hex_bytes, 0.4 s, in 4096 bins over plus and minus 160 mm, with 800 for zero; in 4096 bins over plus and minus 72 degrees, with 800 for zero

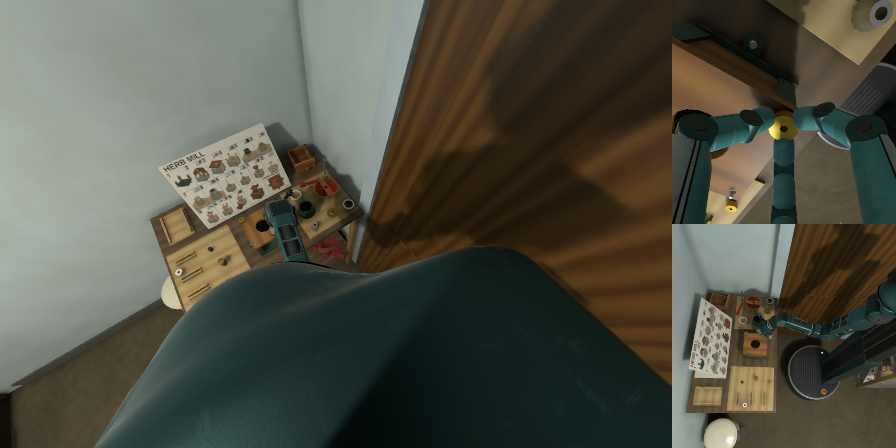R -207 792 389, -2 100 3, 58 4 -81, 18, tips 0 -17 151, 15 9 151, -15 8 150. Base. Camera 1702, 0 89 45, 100 0 0

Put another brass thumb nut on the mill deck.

7F38068077FE7FF7E3DDB8007008839348C08CF6CE8CC8D7800800800
